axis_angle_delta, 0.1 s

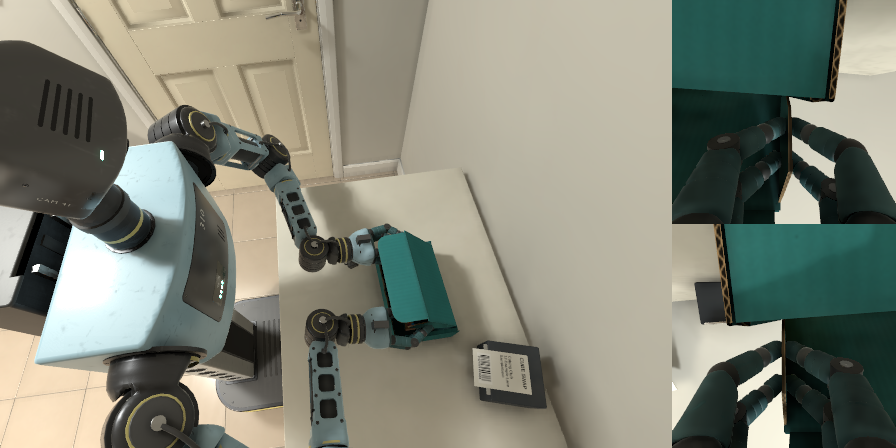R 489 -121 921, 98 -6 -20, 8 99 7, 0, tips 19 -6 130, 19 6 130, -19 7 131, -19 -6 131. L 490 80 921, 98 7 -20, -8 99 -6, 0, tips 19 9 129, 19 -4 129, -19 -8 130, -19 5 131. Base. Camera 324 -246 1659, 2 48 -88, 99 -13 -6

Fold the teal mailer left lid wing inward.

right position: -0.6 0.2 -1.1; rotation: -0.10 -0.99 0.08 6.3; gripper: 0.1; thumb: 0.0 2.1 -1.2; index: 0.0 -3.1 -2.2; middle: 0.1 -3.0 -2.0; ring: 0.0 3.3 -2.5
left position: -0.6 -0.2 -1.0; rotation: 0.12 -0.99 -0.08 6.4; thumb: 0.0 -1.9 -1.1; index: 0.0 2.7 -2.0; middle: 0.0 2.9 -1.9; ring: 0.0 -3.2 -2.3
base: 0.0 0.0 0.0
